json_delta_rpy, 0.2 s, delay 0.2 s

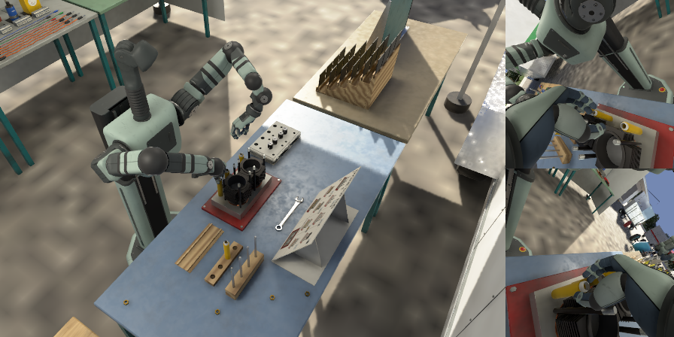R 321 91 165, 1 1 -100, -51 86 0, 27, tips 12 20 104, 20 58 105, 6 60 105, -8 34 52. L 323 262 282, -2 0 -100, 50 87 -1, 28, tips 13 -19 104, 19 -60 106, 5 -60 105, -8 -34 55. Base. Camera 1061 -746 1428, -38 56 -74, 84 55 -1

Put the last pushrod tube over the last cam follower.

{"right": {"position": {"x": 0.1, "y": 0.3, "z": 1.5}, "grip": 0.34}}
